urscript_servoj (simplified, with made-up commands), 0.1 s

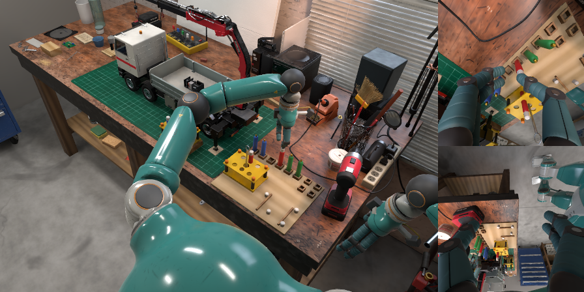R joints 118 100 -62 134 124 -78 -108, 359 -192 990, 4 33 -94, -99 12 0, 110, tips 0 -64 146, 12 63 147, -12 63 147. L joints 120 50 -72 71 -83 98 -98, 612 133 936, 0 -1 -100, -83 -56 1, 19, tips 0 18 144, 12 -18 147, -12 -18 146. Torso joints 367. Base. Camera -227 -184 1735, 60 41 -69, 57 -82 0
right: servoj([2.0559, 1.7429, -1.0808, 2.3384, 2.1632, -1.3620, -1.8928])
right: rq_move(33)
right: set_thumb([0.000, -0.064, 0.146])
right: set_index([0.012, 0.063, 0.147])
right: set_middle([-0.012, 0.063, 0.147])
left: servoj([2.0950, 0.8757, -1.2496, 1.2313, -1.4502, 1.7139, -1.7054])
left: rq_move(217)
left: set_thumb([0.000, 0.018, 0.144])
left: set_index([0.012, -0.018, 0.147])
left: set_middle([-0.012, -0.018, 0.146])
set_torso([0.367])
set_base([0.000, 0.000, 0.0000])

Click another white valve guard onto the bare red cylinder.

right: servoj([2.0578, 1.7417, -1.0799, 2.3362, 2.1641, -1.3642, -1.8926])
left: servoj([2.1028, 0.8729, -1.2537, 1.2276, -1.4554, 1.7215, -1.7047])
left: rq_move(197)
left: set_thumb([0.000, 0.028, 0.148])
left: set_index([0.012, -0.018, 0.146])
set_base([0.000, 0.000, -0.0001])
